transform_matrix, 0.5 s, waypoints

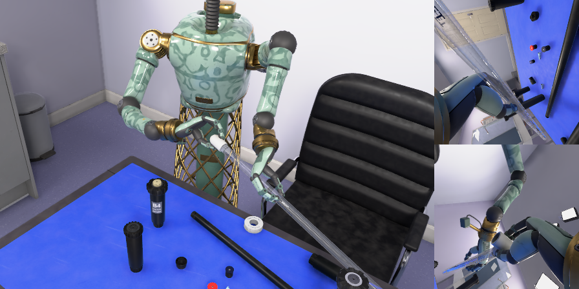R 449 102 260, 52 82 -25, -27 43 86, 20, tips 13 23 104, 17 53 105, 3 58 104. L 566 270 208, 49 68 -54, -82 58 -2, 13, tips 12 -25 104, 17 -53 105, 4 -50 105. Camera 1330 227 848, -82 -12 -56, -18 98 6
right matrix: -0.813 -0.268 0.517 0.449 0.377 0.434 0.818 0.102 -0.444 0.860 -0.252 0.260; gripper: 0.020; thumb: 0.013 0.023 0.104; index: 0.017 0.053 0.105; middle: 0.003 0.058 0.104
left matrix: -0.300 -0.817 0.492 0.566 -0.450 0.576 0.682 0.270 -0.841 -0.016 -0.541 0.208; gripper: 0.013; thumb: 0.012 -0.025 0.104; index: 0.017 -0.053 0.105; middle: 0.004 -0.050 0.105

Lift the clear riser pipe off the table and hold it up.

right matrix: -0.822 -0.241 0.517 0.448 0.394 0.415 0.820 0.101 -0.412 0.877 -0.246 0.261; gripper: 0.006; thumb: 0.012 0.025 0.104; index: 0.017 0.052 0.105; middle: 0.003 0.056 0.105
left matrix: -0.297 -0.816 0.497 0.567 -0.444 0.578 0.684 0.270 -0.845 -0.017 -0.534 0.208; gripper: 0.000; thumb: 0.014 -0.046 0.097; index: 0.016 -0.036 0.099; middle: 0.004 -0.047 0.104
